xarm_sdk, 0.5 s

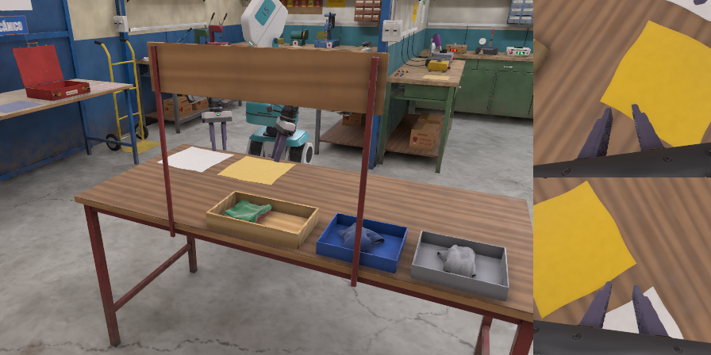R 571 -14 900, 20 17 -97, 78 -62 6, 39. L 568 270 899, 23 -20 -95, -77 -64 -5, 37. Base. Camera 2105 992 1523, -82 -41 -39, -44 90 0
right.set_servo_cartesian([571.2, -13.7, 900.5, 176.7, -14.8, 52.6])
right.set_gripper_position(259)
left.set_servo_cartesian([568.3, 269.7, 899.2, -177.1, -17.4, -51.2])
left.set_gripper_position(245)
base.move(0.0, 0.0, 0.0)

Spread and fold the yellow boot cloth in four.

right.set_servo_cartesian([624.2, 16.8, 869.2, 180.4, -17.5, 47.5])
left.set_servo_cartesian([619.0, 272.4, 869.4, -180.8, -17.8, -44.9])
